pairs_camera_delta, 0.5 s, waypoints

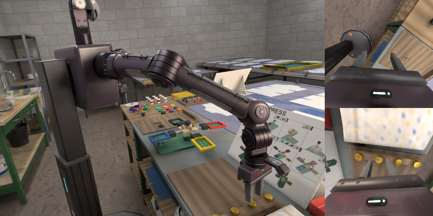R 300 285 673, 9 95 30, -84 24 -49, 40. L -291 -38 1449, 9 95 30, 70 -27 66, 70. Base. Camera 575, -9 -95 -29

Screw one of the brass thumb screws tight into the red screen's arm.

R: position x=+1 y=+31 z=+13 rotation rx=-0.6 ry=-1.6 rz=-0.4 | L: position x=+0 y=+0 z=+0 rotation rx=-0.1 ry=+0.0 rz=-0.1 grip=+1 | base forward=+0 left=+0 turn_left=+0.0
